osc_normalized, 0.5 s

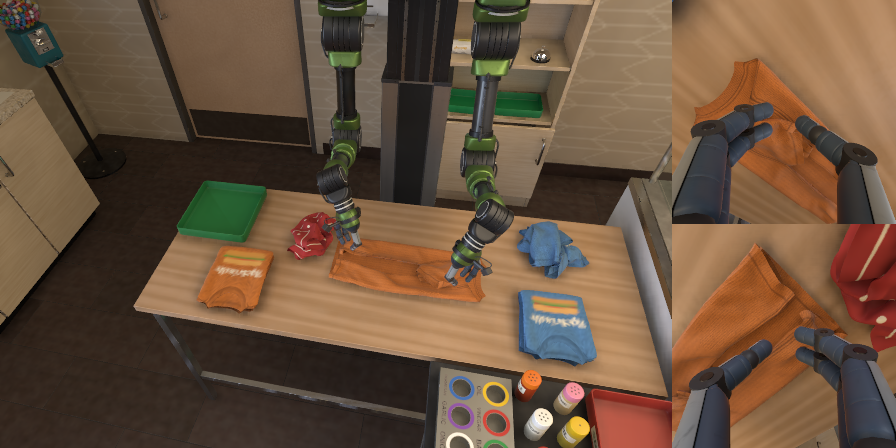R 490 -138 88, 0 0 -100, -67 -74 0, 22, tips 0 -21 145, 12 19 146, -12 19 147. L 579 215 101, -2 0 -100, 68 -74 -1, 22, tips 0 20 146, 12 -19 147, -12 -19 147. Base. Camera 1407 96 1190, -66 -19 -73, -22 97 -6

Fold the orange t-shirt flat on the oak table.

[-0.001, 0.005, 0.008, 0.001, -0.003, 0.007, 0.64, 0.000, 0.000, 0.000, 0.000, 0.000, 0.000, 0.000, 0.000, 0.000, 0.000, 0.006, 0.006, 0.003, -0.007, -0.014, 0.64, 0.000, 0.000, 0.000, 0.000, 0.000, 0.000, 0.000, 0.000, 0.000, 0.000, 0.000, 0.000]
